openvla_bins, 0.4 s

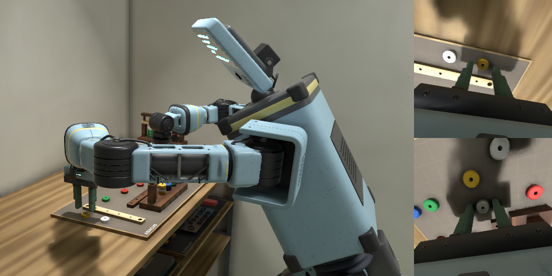R -176 146 1505, -5 96 26, 94 14 -32, 38. L -363 202 1187, -5 96 27, -94 -14 32, 38. Base. Camera 573, 5 -96 -26

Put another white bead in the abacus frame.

128 129 128 128 128 128 87 128 128 128 128 128 128 87 128 128 128
